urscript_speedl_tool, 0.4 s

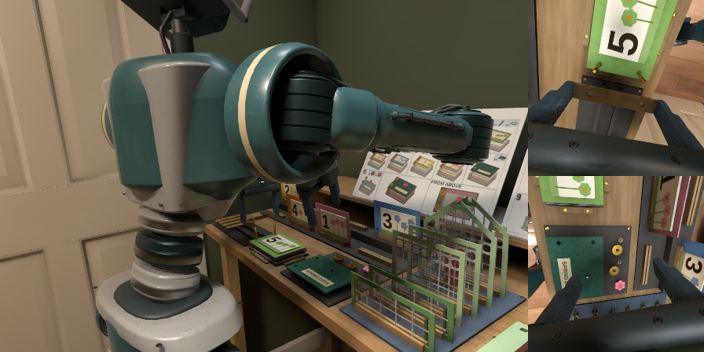R 129 259 799, 18 97 18, 68 -26 69, 94. L -36 323 990, 0 100 0, -86 0 -51, 104. Base. Camera 409, -2 20 98, 100 7 0

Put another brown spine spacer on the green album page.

speedl(in_tool([0.000, 0.000, 0.000, 0.00, 0.00, 0.00]), a=5) # right
rq_move(38) # right
speedl(in_tool([0.038, 0.000, 0.009, 0.00, 0.00, 0.00]), a=5) # left
rq_move(46) # left
set_base([0.000, 0.000, 0.000])
